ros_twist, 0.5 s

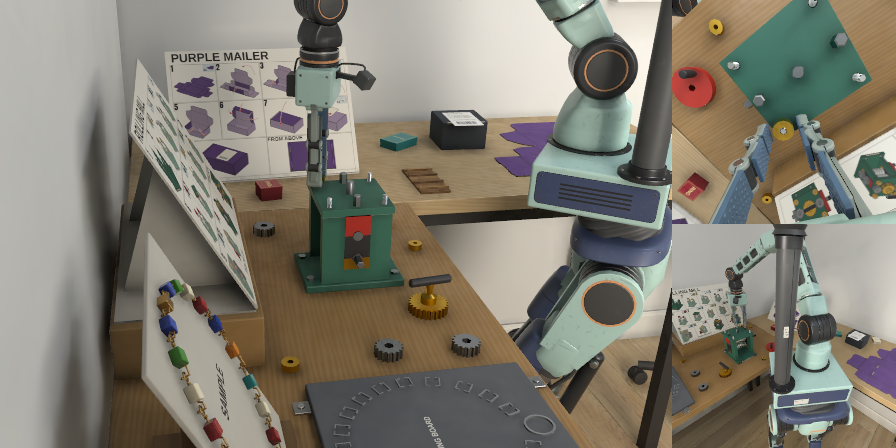R 432 314 175, 1 -1 -100, -27 96 -1, 35. Base. Camera -116 1446 633, 37 -83 -41, -91 -42 3

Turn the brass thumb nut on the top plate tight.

twist: {linear: {x: 0.000, y: 0.000, z: 0.000}, angular: {x: 0.00, y: 0.01, z: 0.01}}
gripper: {position: 0.020}
cmd_vel: {linear: {x: 0.000, y: 0.000}, angular: {z: 0.000}}
